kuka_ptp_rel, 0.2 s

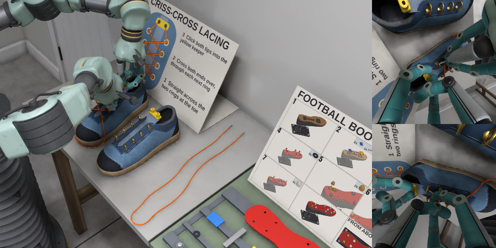R joints 117 25 -116 103 -84 43 47, 538 14 117, 24 52 -82, -93 -13 -36, 8, tips 0 24 113, 5 3 143, -6 2 144. L joints 109 4 -109 46 -93 120 -145, 578 37 141, -22 -10 -97, -78 -57 24, 21, tips 0 -28 101, 12 -7 147, -12 -7 147. Torso joints 203. Base. Camera 423 -1027 1000, 22 68 -70, 95 -31 0

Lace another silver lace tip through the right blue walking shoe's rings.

R: PTP_REL {A1 -0.14, A2 0.11, A3 0.00, A4 0.04, A5 -0.09, A6 -0.22, A7 0.00}
R: GRIP(14.0)
L: PTP_REL {A1 0.19, A2 -3.75, A3 -3.77, A4 -4.99, A5 -1.57, A6 4.30, A7 -3.68}
L: GRIP(21.3)
L: SET_thumb({thumb_x 0.0, thumb_y -0.1, thumb_z 1.0})
